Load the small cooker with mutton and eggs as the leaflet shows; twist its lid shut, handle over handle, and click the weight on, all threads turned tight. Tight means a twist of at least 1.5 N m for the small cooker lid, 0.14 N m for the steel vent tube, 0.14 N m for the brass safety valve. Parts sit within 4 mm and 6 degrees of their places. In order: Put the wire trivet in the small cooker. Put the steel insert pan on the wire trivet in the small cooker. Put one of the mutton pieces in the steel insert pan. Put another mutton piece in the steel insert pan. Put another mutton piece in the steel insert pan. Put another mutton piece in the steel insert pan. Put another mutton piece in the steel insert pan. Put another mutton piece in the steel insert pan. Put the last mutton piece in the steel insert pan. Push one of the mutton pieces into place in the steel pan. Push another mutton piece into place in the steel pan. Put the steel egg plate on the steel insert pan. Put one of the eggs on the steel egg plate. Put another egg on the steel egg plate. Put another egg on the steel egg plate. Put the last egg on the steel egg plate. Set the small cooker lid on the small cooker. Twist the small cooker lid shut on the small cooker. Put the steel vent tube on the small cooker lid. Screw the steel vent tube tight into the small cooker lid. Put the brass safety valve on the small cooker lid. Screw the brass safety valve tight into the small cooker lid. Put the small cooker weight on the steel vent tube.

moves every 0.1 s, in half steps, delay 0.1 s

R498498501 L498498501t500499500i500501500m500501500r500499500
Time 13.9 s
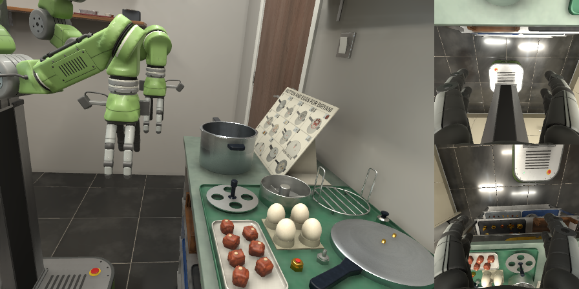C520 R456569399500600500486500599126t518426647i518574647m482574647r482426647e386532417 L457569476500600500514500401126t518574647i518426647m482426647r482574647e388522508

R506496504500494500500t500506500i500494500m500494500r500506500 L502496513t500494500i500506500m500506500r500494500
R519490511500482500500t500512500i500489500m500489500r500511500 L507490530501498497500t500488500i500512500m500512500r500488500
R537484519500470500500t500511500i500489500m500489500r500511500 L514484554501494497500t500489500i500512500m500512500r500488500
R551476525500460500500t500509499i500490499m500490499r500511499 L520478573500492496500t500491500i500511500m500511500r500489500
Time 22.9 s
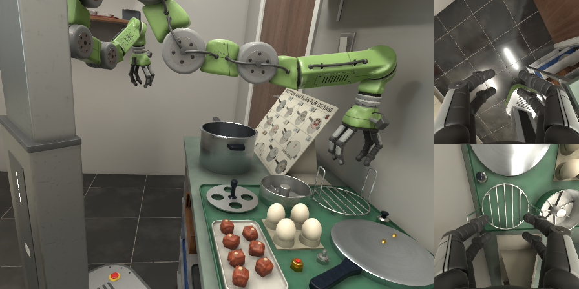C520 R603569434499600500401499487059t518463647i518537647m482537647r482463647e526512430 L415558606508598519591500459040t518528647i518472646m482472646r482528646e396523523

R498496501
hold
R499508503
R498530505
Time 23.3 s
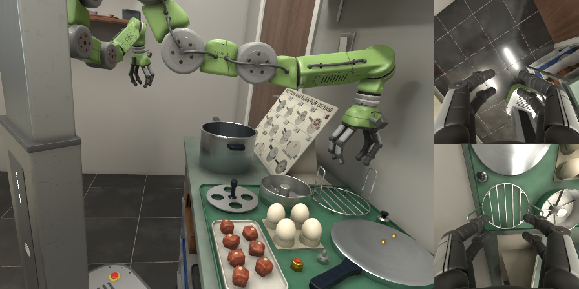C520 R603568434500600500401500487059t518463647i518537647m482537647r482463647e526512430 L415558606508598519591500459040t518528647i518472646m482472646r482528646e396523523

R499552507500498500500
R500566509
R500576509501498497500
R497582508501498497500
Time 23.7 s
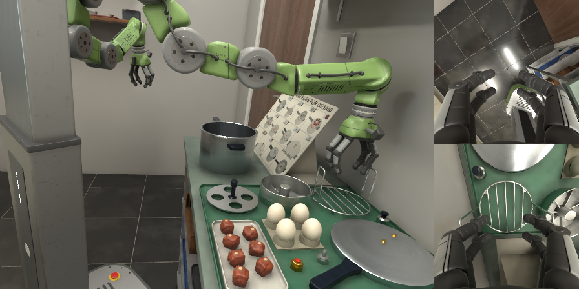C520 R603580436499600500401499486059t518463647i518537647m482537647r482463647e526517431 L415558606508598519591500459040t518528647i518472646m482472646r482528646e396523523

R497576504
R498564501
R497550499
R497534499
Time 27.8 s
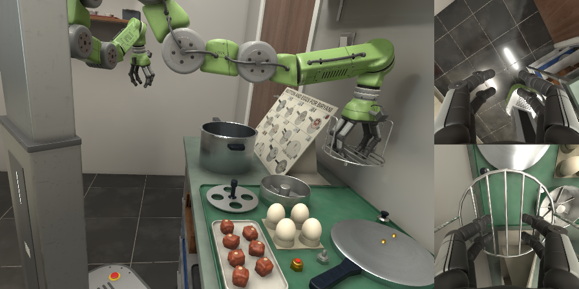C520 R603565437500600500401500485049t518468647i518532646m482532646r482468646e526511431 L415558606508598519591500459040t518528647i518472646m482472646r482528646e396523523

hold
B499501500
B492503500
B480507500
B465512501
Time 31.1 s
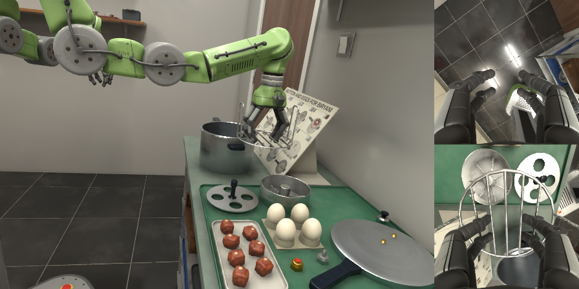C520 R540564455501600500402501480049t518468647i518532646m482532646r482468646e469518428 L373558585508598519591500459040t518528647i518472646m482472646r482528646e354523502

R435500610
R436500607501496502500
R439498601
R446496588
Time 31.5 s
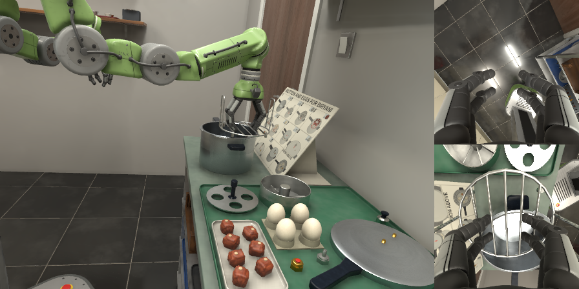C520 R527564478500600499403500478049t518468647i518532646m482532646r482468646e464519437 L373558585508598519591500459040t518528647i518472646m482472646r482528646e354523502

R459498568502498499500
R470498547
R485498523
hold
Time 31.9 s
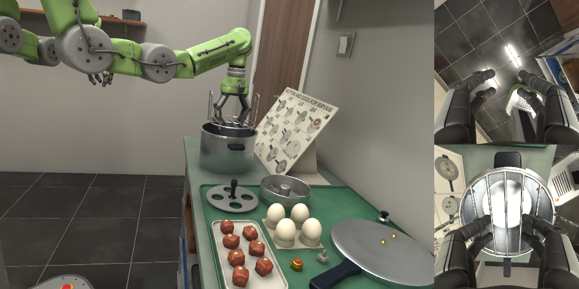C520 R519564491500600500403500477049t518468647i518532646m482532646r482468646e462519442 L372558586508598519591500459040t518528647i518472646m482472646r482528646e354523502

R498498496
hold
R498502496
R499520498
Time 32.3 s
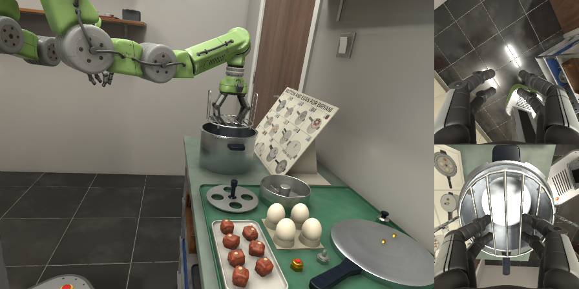C520 R519564491500600500403500477049t518468647i518532646m482532646r482468646e462519442 L373558585508598519591500459040t518528647i518472646m482472646r482528646e354523502

R499544498500498500500
R499568498
R498582501
R498592501
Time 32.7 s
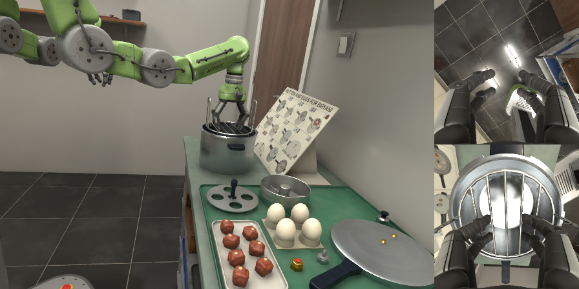C520 R519574492500600500403500476049t518468647i518532646m482532646r482468646e461525442 L372558586508598519591500459040t518528647i518472646m482472646r482528646e354523502

R499592498
R498582496
R498568496
R499548498
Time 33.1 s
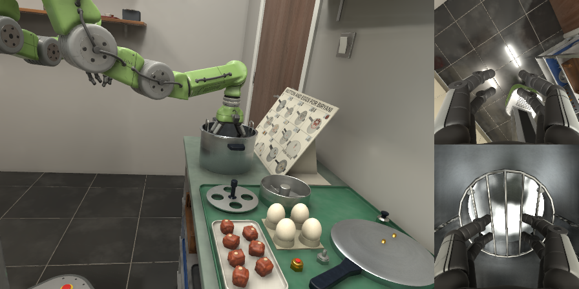C520 R519593492500600500403500476049t518468647i518532646m482532646r482468646e461531441 L373558586508598519591500459040t518528647i518472646m482472646r482528646e354523502

R499534498
R499520498
R499512498
R499506498
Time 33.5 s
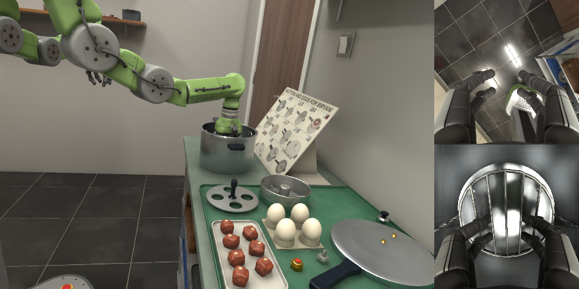C520 R519600492500600500403500476049t518468647i518532646m482532646r482468646e461532441 L372558586508598519591500459040t518528647i518472646m482472646r482528646e354523502

R499506498t500513496i500481495m500481495r500520495
Rt500505499i500493499m500493499r500507499
Rt500499500i500501500m500501500r500499500
Rt500499500i500501500m500501500r500499500
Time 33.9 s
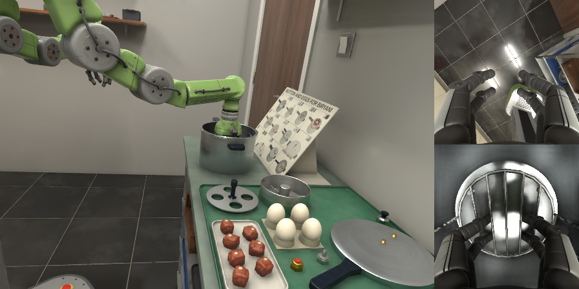C520 R519601492500600500403500476051t518467647i518533647m482534647r482467647e461533441 L372558586508598519591500459040t518528647i518472646m482472646r482528646e354523502

Rt500498500i500501500m500501500r500498500
Rt500498500i500502500m500502500r500498500
Rt500496500i500503500m500503500r500497500
Rt500497500i500503500m500503500
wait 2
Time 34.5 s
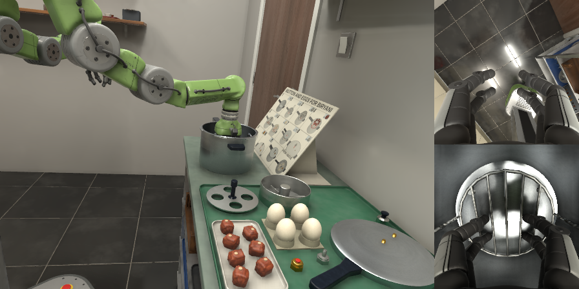C520 R519601492500600500403500476059t518462647i518537647m482537647r482465646e461532441 L372558586508598519591500459040t518528647i518472646m482472646r482528646e354523502

Ri500502500m500502500r500497500
hold
Ri500502500m500503500
Rr500496500
Ri500502500
Rr500495500
Ri500503500m500503500
R501502497r500495500
Rr500494500
Rm500503500
R498502496
Rm500504500r500493501
hold
R498488496
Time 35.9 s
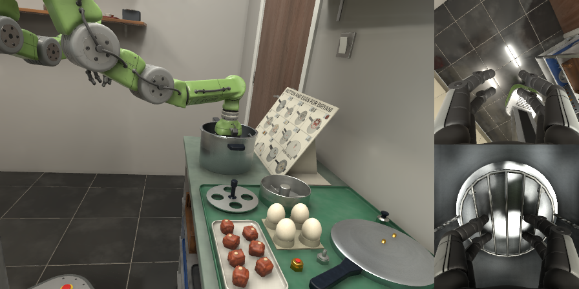C520 R519601492500600500403500476059t518462647i518537646m482537646r482464646e461532441 L372558586508598519591500459040t518528647i518472646m482472646r482528646e354523502

R498464496r500493501
R499436498r500494500
R499414498i500499500m500499500r500502500
R499402498m500498500r500504499
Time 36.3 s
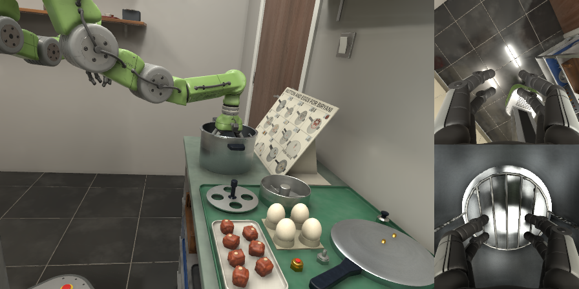C520 R519592492500600500403501476062t518462647i518539646m482540646r482457647e460530441 L373558586508598519591500459040t518528647i518472646m482472646r482528646e354523502

R499398498r500505500
R504400491t500506500i500495500m500495500
R514408479498498501500t500510500i500490500m500490500r500508500
R531430455498496501500t500505500i500495500m500490500r500510500
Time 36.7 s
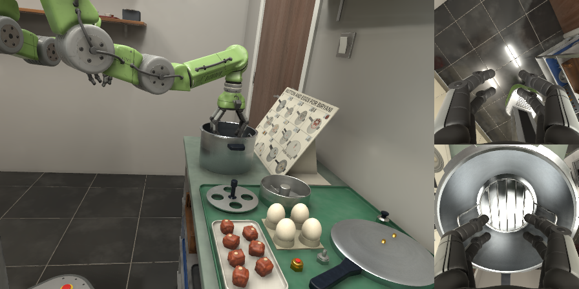C520 R520572491501600500403501476056t518465647i518536647m482537646r482462647e462523441 L372558586508598519591500459040t518528647i518472646m482472646r482528646e354523502

R552460422499494503500t500505500i500495500m500495500r500505500e526466471 Le501502502
R569488397499494503500i500496500m500496500r500505500e531478459 Le501504502
R575500387500494500500t500505499i500493499m500495499r500505499
R574510390500494500500t500501500i500498500m500498500r500502500
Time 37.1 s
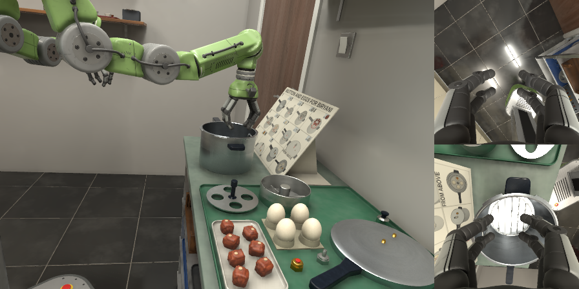C520 R531565475500600500404500472042t518471647i518530647m482529647r482470647e468518434 L372558586508598519591500459040t518528647i518472646m482472646r482528646e354524502

R572518391500492500500r500501500
R569534395499492498500
R569546397499492498500
R564554406499494498500
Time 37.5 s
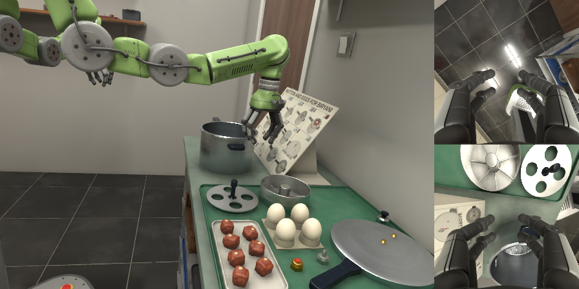C520 R546570453499600500406500467040t518472647i518528647m482527646r482472646e475518425 L373558585508598519591500459040t518528647i518472646m482472646r482528646e354524503

R557554414499494498500
R545548430
R533536447499496498500
R520522469
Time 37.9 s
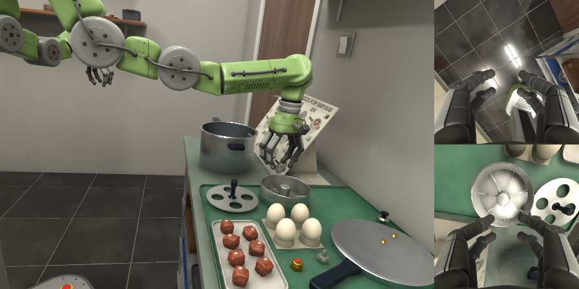C520 R557581437499600500407499463040t518472647i518528647m482527646r482472646e482518419 L373558585508598519591500459040t518528647i518472646m482472646r482528646e354524502

R507508487
hold
hold
hold
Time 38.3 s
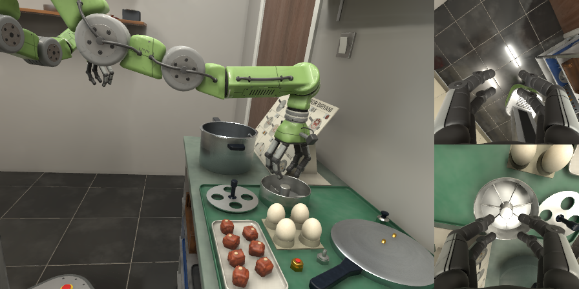C520 R559583434499600500407499463040t518472647i518528647m482527646r482472646e483518419 L373558585508598519591500459040t518528647i518472646m482472646r482528646e354524502

hold
hold
R498496501
hold
hold
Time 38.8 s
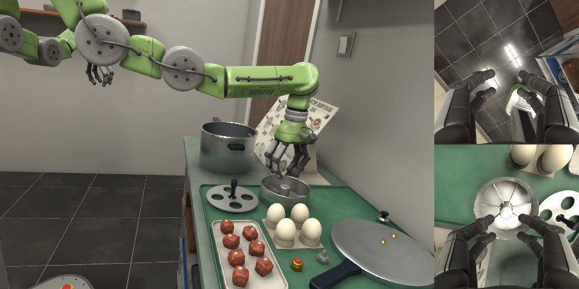C520 R559583434500600500407500463040t518472647i518528647m482527646r482472646e483518419 L373558585508598519591500459040t518528647i518472646m482472646r482528646e354524502

hold
R496518500
R496536502
R496548502502500499500
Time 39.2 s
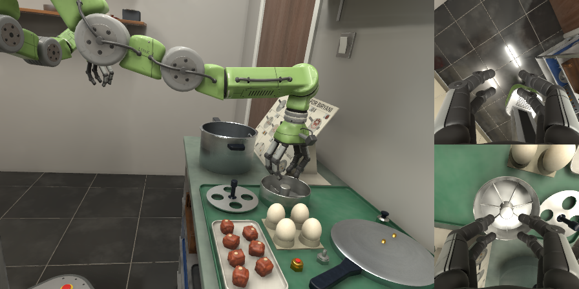C520 R558587434499600500407499462040t518472647i518528647m482527646r482472646e483519419 L373558585508598519591500459040t518528647i518472646m482472646r482528646e354524502

R500544500
R496538497
R497524499
R497510499
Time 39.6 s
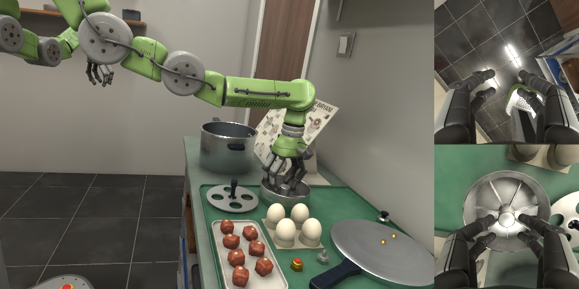C520 R559594435500600500407500463040t518472647i518528647m482527646r482472646e483521419 L373558585508598519591500459040t518528647i518472646m482472646r482528646e354524502

R497502499
hold
Rt500506500i500494500m500495500r500505500
Rt500511500i500489500m500490500r500511500
Rt500504499i500494499m500494499r500506499
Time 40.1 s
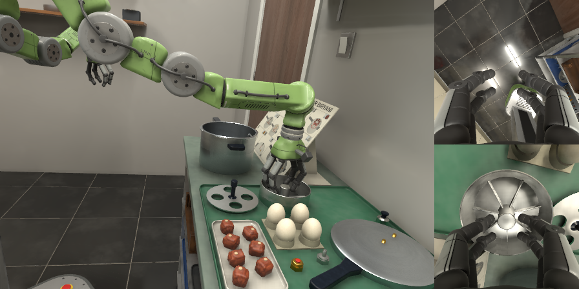C520 R559595435500600500407500463035t518475647i518526647m482525647r482474647e483521419 L373558585508598519591500459040t518528647i518472646m482472646r482528646e354524502

Rt500501500i500499500m500499500r500501500
Rm500496500r500503500
Rt500506499i500492498m500493499r500507499
Rt500513496i500482494m500484494r500517494
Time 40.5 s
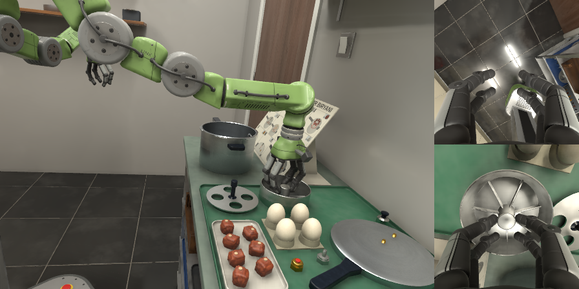C520 R559595435500600500407500463029t518478647i518523647m482520646r482480646e483521419 L373558585508598519591500459040t518528647i518472646m482472646r482528646e354524502

Rt500518493i500474490m500478490r500523490
Rr500518492
Rt500519493i500474489m500489495r500511495
Rm500490496r500510496
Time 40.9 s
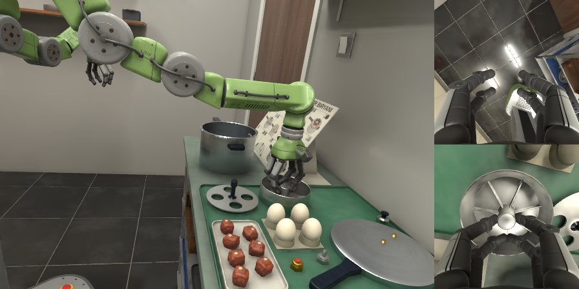C520 R559595435500600500407500463024t518481646i518520646m482506641r482494642e483521419 L373558585508598519591500459040t518528647i518472646m482472646r482528646e354524502

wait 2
R497470499t500517493i500476490m500491496r500509496
R497442499t500516494i500477491m500493497r500507497
R500414500t500515494i500478492m500494497r500506497
R495402503i500479493m500494498r500505498
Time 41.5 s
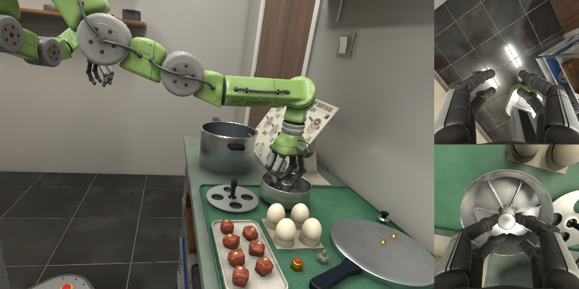C520 R559588435500600501407500463024t518481647i518520646m482506642r482494642e482520419 L373558585508598519591500459040t518528647i518472646m482472646r482528646e354524502

R491384509500504500500t500514495i500480493m500495498
R483380520498506501500r500504498
R466392547498508501500t500513495i500481493m500496498
R447418577499508503500t500512496m500497499r500503499
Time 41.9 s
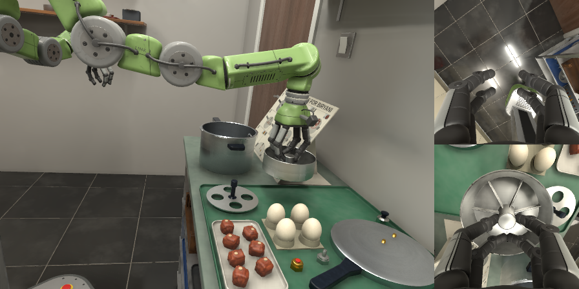C520 R557566437501600500406501465024t518481647i518521647m482506642r482494642e481513421 L373558585508598519591500459040t518528647i518472646m482472646r482528646e354524502

R431452598499508503500i500482494
R423478609498506501500m500498499r500502499
R421494613500506500500t500512496i500483494
R423498612501506502500t500511496i500484494m500499499r500501499
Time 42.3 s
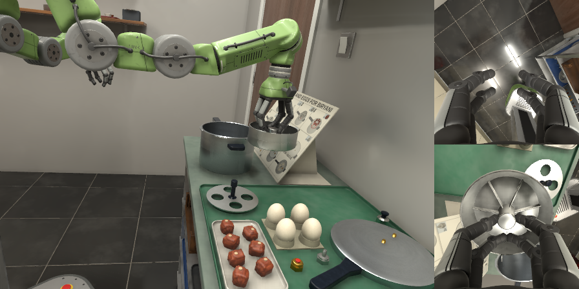C520 R543558457501600500405500470024t518480647i518521647m482507642r482493643e472514430 L373558585508598519591500459040t518528647i518472646m482472646r482528646e354524502

R422500610501508502500m500499500
R423500607501508502500i500485495r500501500
R428500600501506502500i500483494m500498499r500502499
R438498590501504502500
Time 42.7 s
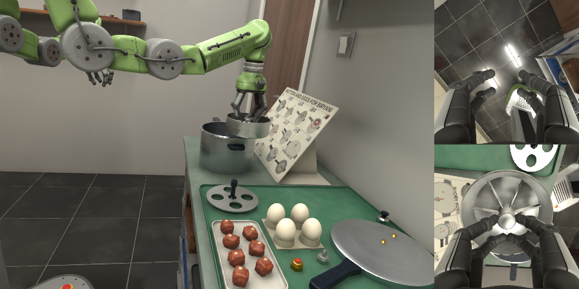C520 R528558480500600500403500475025t518480647i518521647m482507643r482493643e466516439 L373558585508598519591500459040t518528647i518472646m482472646r482528646e354524502

R451498570500504500500
R464498548
R481498523
R492496506
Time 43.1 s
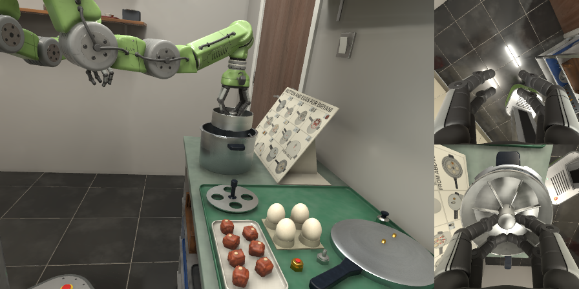C520 R519558494500600499403500477025t518480647i518521647m482507642r482493642e463516444 L372558586508598519591500459040t518528647i518472646m482472646r482528646e354524502

hold
hold
hold
hold
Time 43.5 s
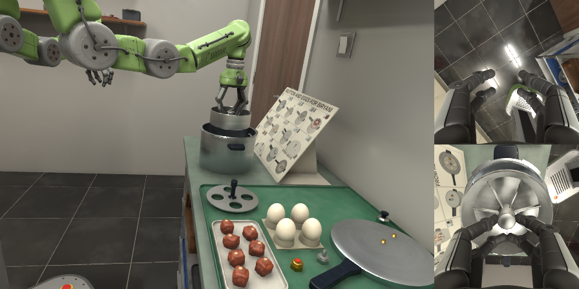C520 R519558494500600500403500477025t518480647i518521647m482507642r482493642e463516444 L373558585508598519591500459040t518528647i518472646m482472646r482528646e354524502

hold
R500498496
hold
hold
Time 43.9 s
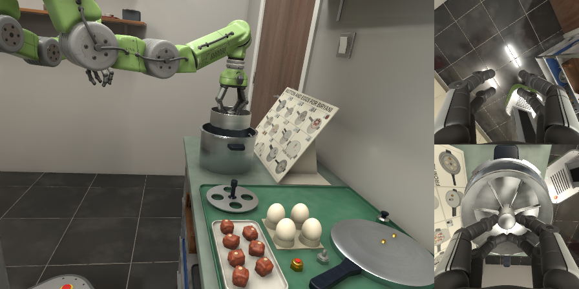C520 R519558494500600500403500477025t518480647i518521647m482507642r482493642e463516444 L372558586508598519591500459040t518528647i518472646m482472646r482528646e354524502

hold
R499520498500502500500e499504498 Le501502502
R499544498
R496568497500502500500
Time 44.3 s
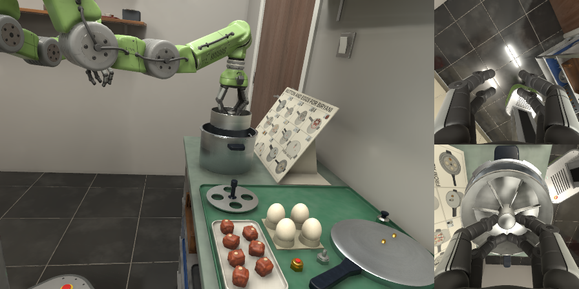C520 R519561494500600500402500478025t518480647i518521647m482507642r482493642e463518444 L372558586508598519591500459040t518528647i518472646m482472646r482528646e354524503

R499578498
R499588498
R499588498
R499578498
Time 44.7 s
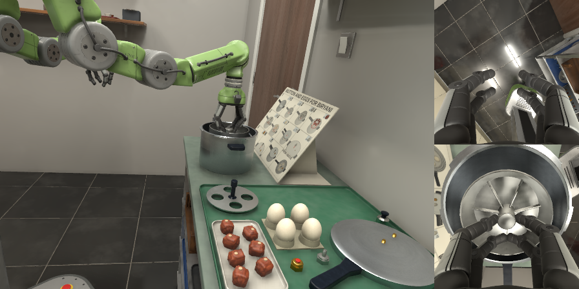C520 R519578494500600499402499479025t518480647i518521647m482507642r482493642e462526443 L373558586508598519591500459040t518528647i518472646m482472646r482528646e354524503

R498562496
R499542498
R499528498t500509497i500487495
R499512498t500503499i500495499m500499500r500501500
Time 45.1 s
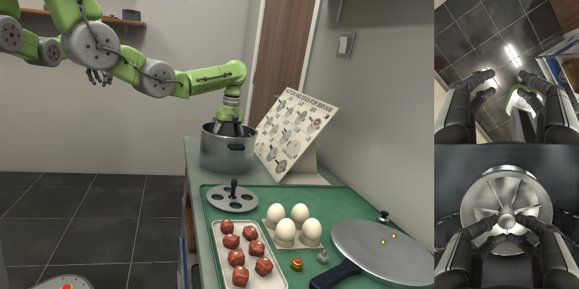C520 R519590494500600500402500479025t518480647i518521647m482507642r482493642e461529443 L373558586508598519591500459040t518528647i518472646m482472646r482528646e354524503

R498504496t500499500i500501500m500501500r500499500
Rt500498500i500501500m500502500r500498500
Rt500498500i500502500m500502500r500498500
Rt500498500i500502500m500503500r500497500
